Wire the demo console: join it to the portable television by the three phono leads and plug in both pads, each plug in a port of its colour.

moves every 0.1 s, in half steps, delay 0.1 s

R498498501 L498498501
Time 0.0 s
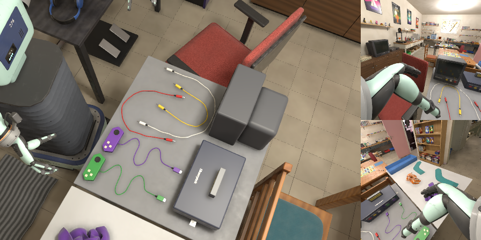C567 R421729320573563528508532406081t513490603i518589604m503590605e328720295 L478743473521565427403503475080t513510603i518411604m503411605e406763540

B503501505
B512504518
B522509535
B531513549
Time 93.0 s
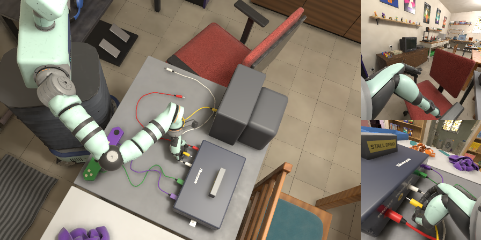C567 R523819347548587489457512411003t515527591i515548592m506537556e455772329 L487768524544565439417503444080t513510603i518411604m503411605e387759577

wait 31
Ri500498499
hold
hold
hold
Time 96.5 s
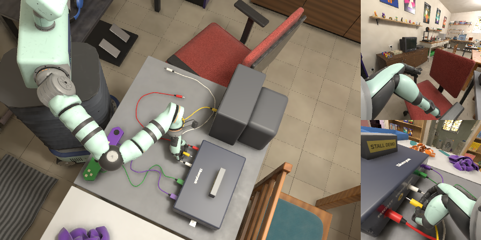C567 R523819347548587489457512411003t515527591i515548592m506537556e455772329 L487768524544565439417503444080t513510603i518411604m503411605e387759577

hold
hold
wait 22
R506496499500492500500
R512494497500486500500
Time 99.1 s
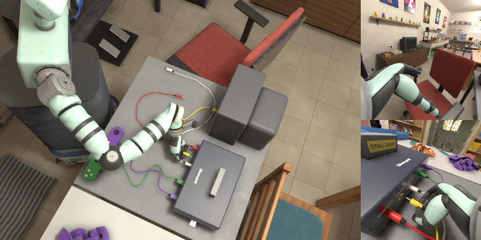C567 R523819347548587489457512410003t515527590i515548592m506537556e455772329 L487768524544565439417503444080t513510603i518411604m503411605e387759577

R510494497500490500500
R506496497
R504498498
R504496498
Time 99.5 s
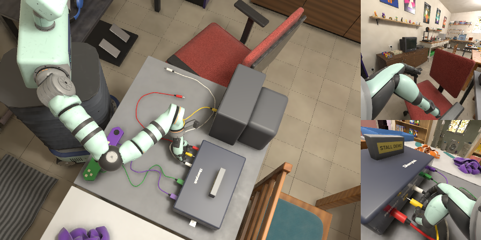C567 R525819347548587492463512408003t515527590i515548592m506537556e454773329 L487768524544565439417503444080t513510603i518411604m503411605e387759577

R502496498
R502496498
Rt500504498
Rt500505498i500496499m500500499
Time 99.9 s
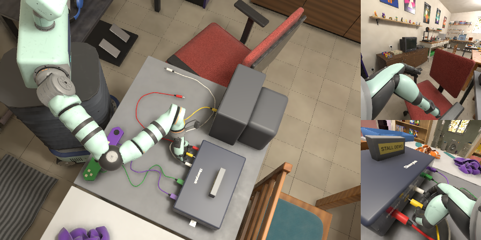C567 R526818346548587492463512408003t515527590i515548592m506537556e454773329 L487768524544565439417503444080t513510603i518411604m503411605e387759577

Rt500503498i500498499
hold
Rm500500501
Ri501497499
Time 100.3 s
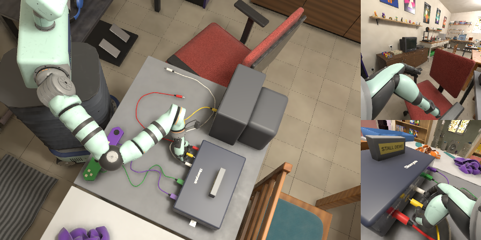C567 R526818346548587492463512408003t515528590i515548592m506537555e455773329 L487768524544565439417503444080t513510603i518411604m503411605e387759577

hold
hold
Rt500505498i500495498
Rt500508497i501492496m500500499
R500498498t501508496m500500498
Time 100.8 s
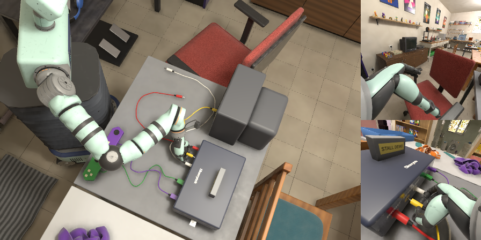C567 R526819346548587492463512408002t515528590i515548592m506537556e455773329 L487768524544565439417503444080t513510603i518411604m503411605e387759577

R504498498t501509496i502491495
R504498498m500500498
R506496497t501509496
R508496497t501511495i502489494
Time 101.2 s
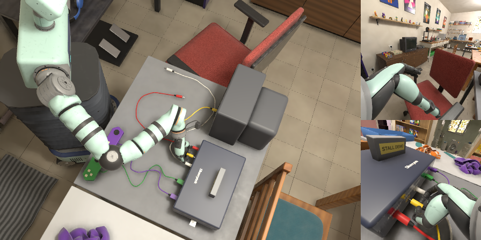C567 R527819346548587492463512408001t515529590i516548592m506537554e455773329 L487768524544565439417503444080t513510603i518411604m503411605e387759577

R508498495t501512494i502487492m500500499
R506498495t502514493i503486491
R506496495t502515492i503484490
R508496495t503517490i504483488
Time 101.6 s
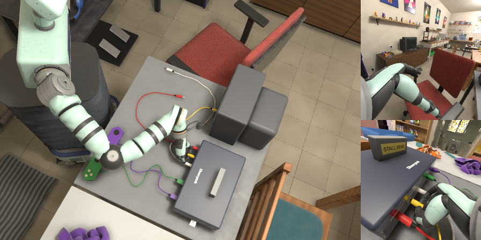C567 R528819345548587492463512408001t514529590i515548592m506537553e455773330 L487768525544565439417503444080t513510603i518411604m503411605e387759577

R510496495
R512498495
R511498493t503516491
R511498493
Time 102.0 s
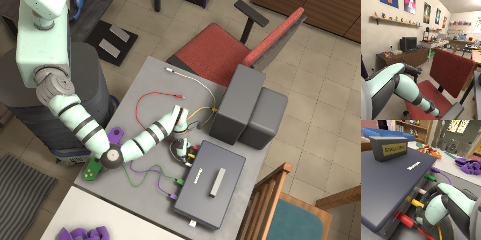C567 R529818345548587492463512408000t514530589i515548592m506537553e456773330 L487768525544565438417503444080t513510603i518411604m503411605e387759577

hold
hold
hold
R500498498t502509496i502490495
R496498500t501500500i500499500
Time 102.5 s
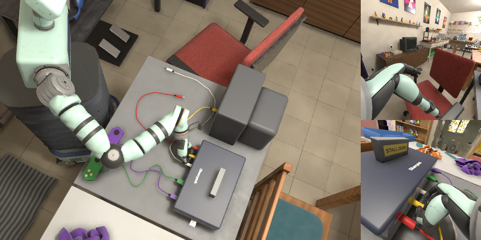C567 R530819345548587492463512408000t514530589i515548592m506537553e456774331 L487768525544565439417503444080t513510603i518411604m503411605e387759577

Rt500499500i500501500
Rt500498500i500502500
Rt499498500i500502500
Rt500497500i500502500
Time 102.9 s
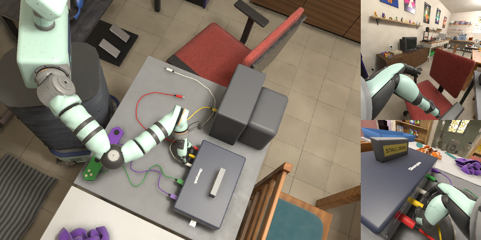C567 R529818345548587492463512408003t514528590i515550592m506537553e456773330 L487768524544565439417503444080t513510603i518411604m503411605e387759577

Rt499497500
Ri499502500
Ri499503500
R498496500t499497500
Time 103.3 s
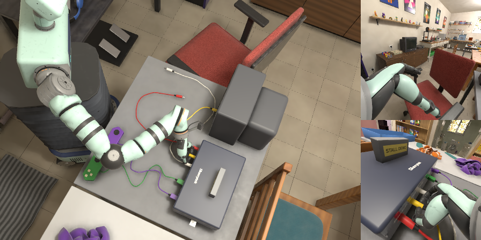C567 R529818345548587492463512408004t514527589i515550592m506537553e456773330 L487768524544565439417503444080t513510603i518411604m503411605e387759577

R490482501500498500500
R480466502498496496500
R463462516495488488500t501501501i500501500m500499502
R449470536490482483500t501498501i500505499m500500505
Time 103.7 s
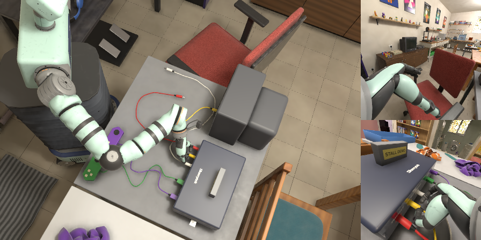C567 R528815345549587492464512407008t513524589i515553592m506537553e455771328 L487768524544565439417503444080t513510603i518411604m503411605e387759577

R455480565488482481500t501497501m500500505e496508498
R467490592490484483500m500500505e523518524
R475494605492484485500m500500505e544500538
R475494607490484485500e559472548
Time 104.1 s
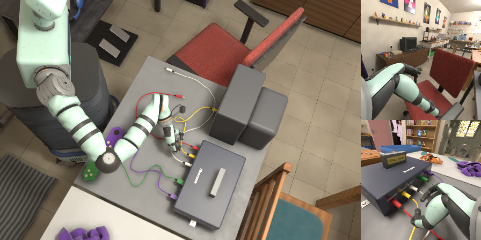C567 R519810359561579493478508403012t514522590i515557591m506537558e453771327 L487768524544565439417503444080t513510603i518411604m503411605e387759577

R473496605490484485500e569458561
R473498605493486487500t500499500e575450579
R473502605495488490500e577442597
R473506605495490494500m500500501e570440615
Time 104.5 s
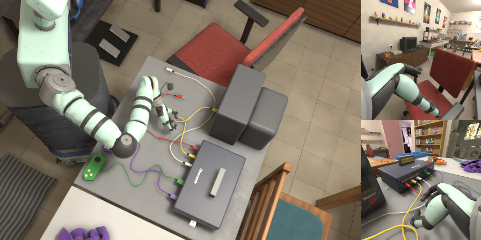C567 R514810382571571495491503400013t514522590i515558591m506537562e468762340 L487768524544565439417503444080t513510603i518411604m503411605e387759577

R473512605498492500500e560446626
R474516601498494502500e544458628
R477518591498496504500e527472618
R480516579501496506500e512490595
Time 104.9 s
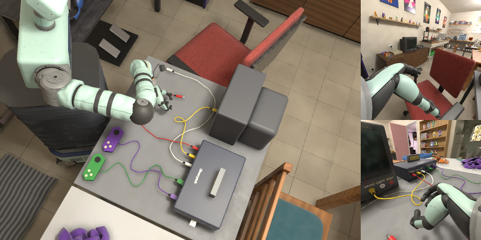C567 R509814405573568498497500400014t514521590i515558591m506537562e481750368 L487768525544565439417503444080t513510603i518411604m503411605e387759577

R484514558
R488508537502498504500
R494502517e500500520
Re501498508
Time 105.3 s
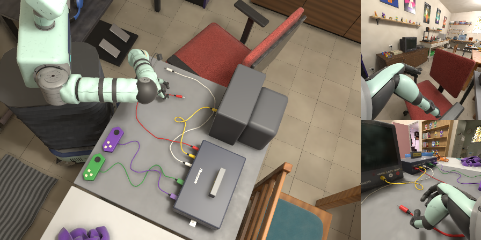C567 R506817419571570499499500400014t514521590i515558591m506537562e483749384 L487768525544565438417503444080t513510603i518411604m503411605e387758577

hold
hold
R498496498
hold
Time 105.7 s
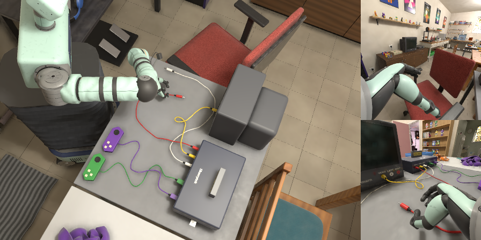C567 R506817420571571500499500400014t514521590i515558591m506537562e483748385 L487768525544565439417503444080t513510603i518411604m503411605e387759577

R498498498
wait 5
R498498496
hold
hold
hold
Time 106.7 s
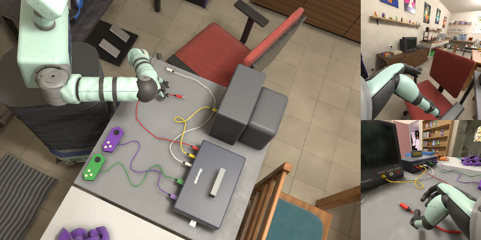C567 R506817420571571500499500400014t514521590i515558591m506537562e483749385 L487768525544565438417503444080t513510603i518411604m503411605e387759577

R504500498500504504500t500502500
R512502495501508510500i500498500m500500499
R517506494502510516500m499500500
R521508494502514518500i500499500
